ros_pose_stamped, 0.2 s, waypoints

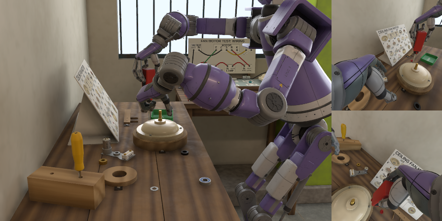R 541 -16 239, -3 5 -100, 98 21 -2, 37, tips 15 13 124, 29 62 126, 6 69 126, -10 43 55. L 518 255 187, -24 -44 -87, -87 48 0, 47, tips 16 -4 124, 15 -89 126, 6 -43 74, -10 -40 66. Base. Camera 574 1307 509, -8 -95 -29, -100 8 1
right_pose: {position: {x: 0.5412, y: -0.0160, z: 0.2389}, orientation: {x: -0.629, y: -0.777, z: -0.010, w: 0.027}}
right_gripper: {position: 0.0373}
right_thumb: {thumb_x: 0.0148, thumb_y: 0.0132, thumb_z: 0.1243}
right_index: {index_x: 0.0287, index_y: 0.0618, index_z: 0.1256}
right_middle: {middle_x: 0.0060, middle_y: 0.0693, middle_z: 0.1256}
right_ring: {ring_x: -0.0102, ring_y: 0.0429, ring_z: 0.0554}
left_pose: {position: {x: 0.5175, y: 0.2546, z: 0.1873}, orientation: {x: 0.491, y: -0.832, z: 0.130, w: 0.222}}
left_gripper: {position: 0.0471}
left_thumb: {thumb_x: 0.0155, thumb_y: -0.0039, thumb_z: 0.1244}
left_index: {index_x: 0.0153, index_y: -0.0886, index_z: 0.1258}
left_middle: {middle_x: 0.0062, middle_y: -0.0433, middle_z: 0.0738}
left_ring: {ring_x: -0.0097, ring_y: -0.0404, ring_z: 0.0656}
base: {forward: 0.0000, left: 0.0000, turn_left: 0.000}

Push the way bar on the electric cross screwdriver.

right_pose: {position: {x: 0.5408, y: -0.0161, z: 0.2375}, orientation: {x: -0.629, y: -0.777, z: -0.011, w: 0.027}}
right_gripper: {position: 0.0220}
right_thumb: {thumb_x: 0.0208, thumb_y: 0.0572, thumb_z: 0.1103}
right_index: {index_x: 0.0209, index_y: 0.0405, index_z: 0.1168}
right_middle: {middle_x: 0.0048, middle_y: 0.0489, middle_z: 0.1169}
left_pose: {position: {x: 0.5173, y: 0.2545, z: 0.1874}, orientation: {x: 0.491, y: -0.832, z: 0.130, w: 0.222}}
left_gripper: {position: 0.0468}
left_thumb: {thumb_x: 0.0155, thumb_y: -0.0040, thumb_z: 0.1244}
left_index: {index_x: 0.0154, index_y: -0.0888, index_z: 0.1258}
left_middle: {middle_x: 0.0062, middle_y: -0.0433, middle_z: 0.0739}
left_ring: {ring_x: -0.0097, ring_y: -0.0406, ring_z: 0.0652}
base: {forward: 0.0001, left: 0.0001, turn_left: 0.000}
